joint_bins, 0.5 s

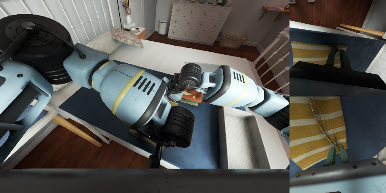R joints 102 38 -76 111 -111 69 -83, 528 -70 828, 26 41 -87, 38 79 48, 15. L joints 135 -6 -109 114 -85 96 -88, 342 17 830, 21 44 -87, 35 80 49, 18. Torso joints 336. Base. Head 0 52. Camera 213 0 1230, 62 0 -78, 0 -100 0

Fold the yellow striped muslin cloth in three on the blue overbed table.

139 118 120 130 119 154 143 69 127 140 135 140 118 115 129 69 128 128 128 128 128 128
